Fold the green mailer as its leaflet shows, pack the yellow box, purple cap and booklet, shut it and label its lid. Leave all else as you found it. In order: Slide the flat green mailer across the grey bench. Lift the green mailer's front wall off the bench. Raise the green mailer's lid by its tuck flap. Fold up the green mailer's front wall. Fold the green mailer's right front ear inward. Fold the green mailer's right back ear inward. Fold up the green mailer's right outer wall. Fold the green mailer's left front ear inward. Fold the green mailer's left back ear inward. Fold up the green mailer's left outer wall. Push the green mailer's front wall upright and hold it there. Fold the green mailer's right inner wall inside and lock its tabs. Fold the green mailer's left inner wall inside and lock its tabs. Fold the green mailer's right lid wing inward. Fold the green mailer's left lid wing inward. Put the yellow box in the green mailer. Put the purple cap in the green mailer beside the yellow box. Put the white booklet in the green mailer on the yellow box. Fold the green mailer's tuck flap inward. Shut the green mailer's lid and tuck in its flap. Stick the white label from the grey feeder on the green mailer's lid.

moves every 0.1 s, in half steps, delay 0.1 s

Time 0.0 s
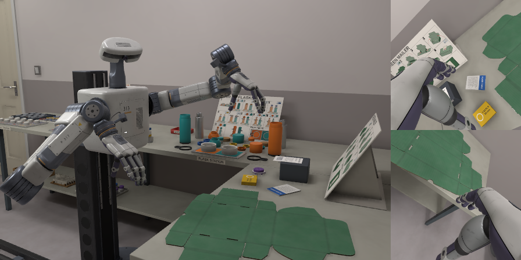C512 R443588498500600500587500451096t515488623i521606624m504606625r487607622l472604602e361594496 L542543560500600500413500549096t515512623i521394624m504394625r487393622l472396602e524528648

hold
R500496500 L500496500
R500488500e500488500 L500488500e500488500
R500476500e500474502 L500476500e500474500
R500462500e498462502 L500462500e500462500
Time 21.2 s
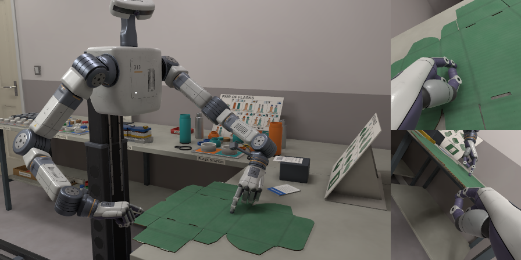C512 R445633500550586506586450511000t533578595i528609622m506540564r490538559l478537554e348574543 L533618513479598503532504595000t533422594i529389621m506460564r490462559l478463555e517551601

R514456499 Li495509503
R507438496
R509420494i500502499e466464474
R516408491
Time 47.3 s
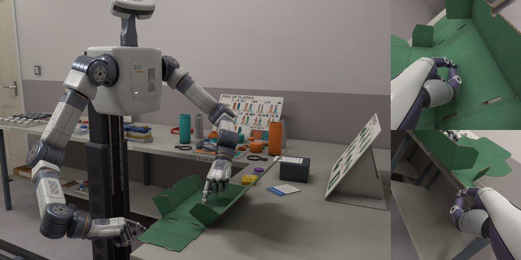C512 R448633471548587514583450523000t533578595i528610621m506540564r490538559l478537554e369580522 L512617524498600495534505594000t533422594i529390621m506460564r490462559l478463555e525561629

Li500513504
hold
hold
R504502497
R509500496
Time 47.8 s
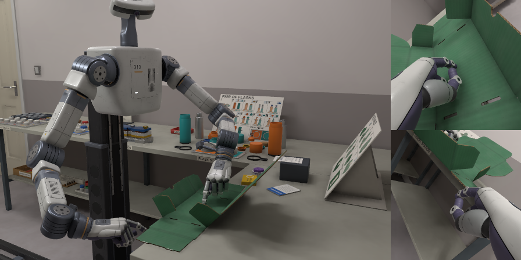C512 R448633471548587513583450523000t533578595i528610621m506540564r490538559l478537554e369580522 L512617524498600495534505594000t533422594i529390621m506460564r490462559l478463555e525561629

R520500496
R528496496
R530484496
R526472497
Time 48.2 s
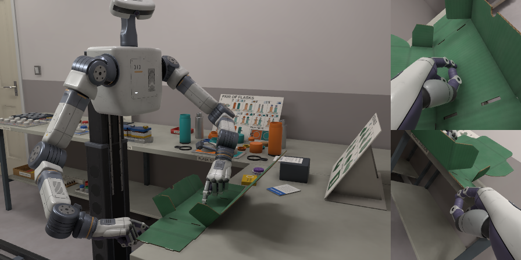C512 R453632471548587513584450523000t533578595i529609621m506540564r490538559l478537554e371580521 L512617524498600495534505594000t533422594i529390621m506460564r490462559l478463555e525561629

R521458492499492504500i500501500
R518448490498480509500
R520444490496474511500 Li501513503
R527446493496474511500i499503499
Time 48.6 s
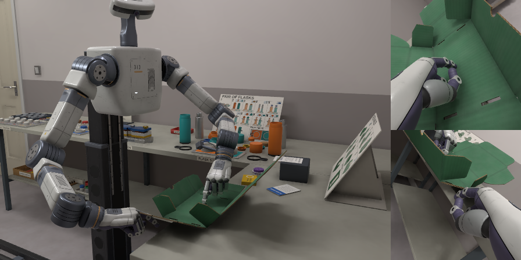C512 R456623470543589516583454532000t533578595i530608622m506540564r490538559l478537554e372578517 L512617524498600495534505594000t533422594i528390621m506460564r490462559l478463555e525561629

R535450499496474511500
R538458509494472511500i499503499
R540466516494472511500 Li501513504
R541474520496476509500i500503499
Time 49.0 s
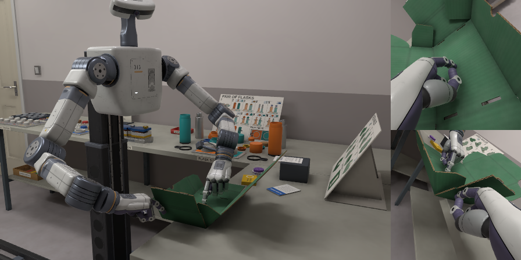C512 R463613471533592520578462550000t533578595i528608622m506540564r490538559l478537554e376573507 L512617524498600495534505594000t533422594i529390621m506460564r490462559l478463555e525561629

R534486526497484507500i501504498
R526494529i501505498
R517500525500498500500
R509502515i501507497
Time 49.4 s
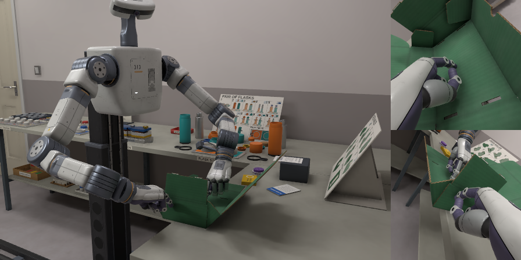C512 R468610476527594521574466558000t533578595i528606623m506540564r490538559l478537554e381572503 L512617524498600495534505594000t533422594i529390621m506460564r490462559l478463555e525561629

R502502502i502509497
R496504489
R484506473i503510496
R470512461i502508496
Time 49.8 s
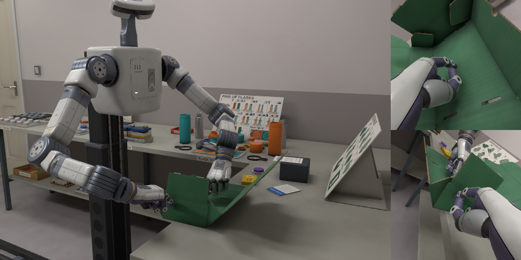C512 R468611475527594521574466558000t533578595i528610622m506540564r490538559l478537554e381572503 L512617524498600495534505594000t533422594i529390621m506460564r490462559l478463555e525561629

R453522456i502506497 L500520508
R438528464i501503499 L499516506
R422508479498498502500i501502499e451480500 L499514506
R415478493497498505500i499495502e429470502 L497512507i501514504
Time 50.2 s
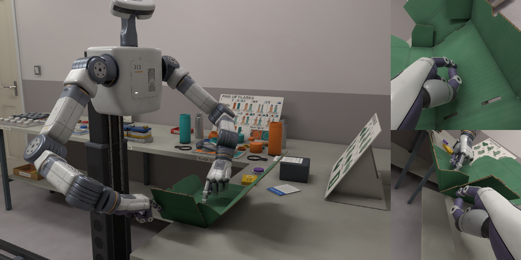C512 R457615468527594521574465558000t533578595i530617618m506540564r490538559l478537554e379570502 L512617524498600496534504594000t533422594i529390621m506460564r490462559l478463555e525561629

R436438496490496512500i499494503 L497510507
R469410500484492520500i499494503 L499508504i501513504
R502394502480488524500 L498504502
R526400509480486524500 L500496500i501510503
